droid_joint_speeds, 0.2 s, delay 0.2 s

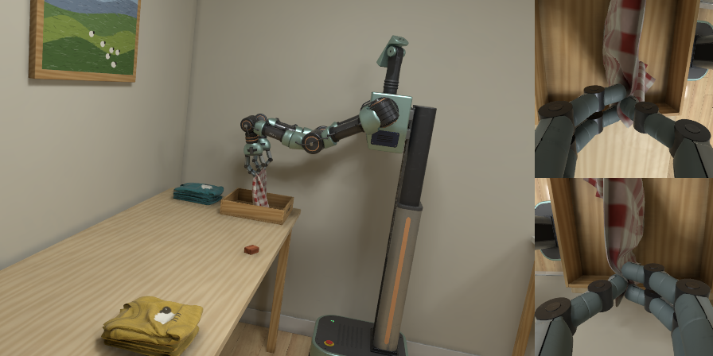R joints 53 -14 48 2 -112 14, 603 -72 206, -20 15 -97, 98 -1 -20, 0, tips 0 -6 142, 12 6 144, -12 7 144. L joints 53 -13 47 3 -111 12, 605 75 206, -21 -15 -97, -98 2 21, 0, tips 0 5 143, 12 -6 145, -12 -8 146. Torso joints 815. Base. Camera 152 2345 646, 17 -97 -19, -97 -19 12

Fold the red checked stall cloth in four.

[0.02, 0.00, -0.01, 0.01, -0.01, 0.00, 1.00, 0.000, 0.000, 0.000, 0.000, 0.000, 0.000, 0.000, 0.000, 0.000, -0.02, 0.00, 0.06, 0.00, -0.04, 0.00, 1.00, 0.000, 0.000, 0.000, 0.000, 0.000, 0.000, 0.000, 0.000, 0.000, 0.086, 0.000, 0.000, 0.00]
